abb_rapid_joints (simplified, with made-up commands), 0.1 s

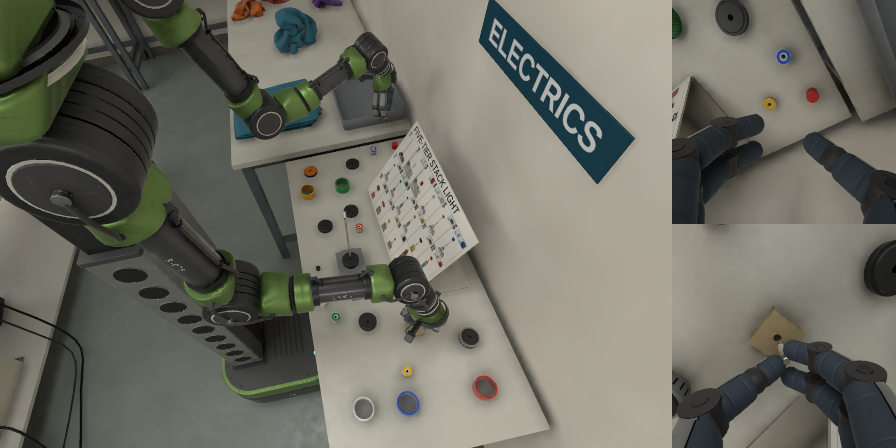R joints 3 -3 89 -21 -60 -131, 478 -259 61, -5 14 -99, -71 69 13, 0, tips 0 -8 145, 12 8 147, -12 4 146. L joints 20 13 91 -14 -70 -144, 570 401 191, 5 -14 -99, 61 78 -8, 30, tips 0 24 145, 12 -23 146, -12 -23 146. Torso joints 740. Base. Camera 301 -519 947, 3 56 -83, 98 -18 -9
T_ROB_R: MoveAbsJ [3.4,-3.0,88.8,-21.0,-59.8,-131.0], v10, fine, tool0;
T_ROB_R: g_MoveTo 0.0;
T_ROB_R: Set_thumb [0.0,-7.5,144.8];
T_ROB_R: Set_index [11.5,8.2,146.8];
T_ROB_R: Set_middle [-11.5,4.4,145.6];
T_ROB_L: MoveAbsJ [19.8,12.6,91.1,-13.8,-70.3,-144.2], v10, fine, tool0;
T_ROB_L: g_MoveTo 30.2;
T_ROB_L: Set_thumb [0.0,23.8,144.9];
T_ROB_L: Set_index [11.5,-23.5,145.9];
T_ROB_L: Set_middle [-11.5,-23.5,145.9];
Set_torso [739.6];
Set_base [0.0,0.0,0.0];

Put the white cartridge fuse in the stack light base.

T_ROB_R: MoveAbsJ [0.3,-6.2,96.1,-20.8,-64.0,-131.5], v300, fine, tool0;
T_ROB_R: Set_thumb [0.0,-4.7,143.8];
T_ROB_R: Set_index [11.5,3.7,145.2];
T_ROB_R: Set_middle [-11.5,3.8,145.5];
T_ROB_L: MoveAbsJ [19.7,15.6,81.4,-11.6,-63.3,-151.6], v400, fine, tool0;
T_ROB_L: g_MoveTo 26.0;
T_ROB_L: Set_thumb [0.0,21.3,145.2];
T_ROB_L: Set_index [11.5,-21.6,146.6];
T_ROB_L: Set_middle [-11.5,-21.6,146.6];
Set_base [0.1,0.0,0.0];
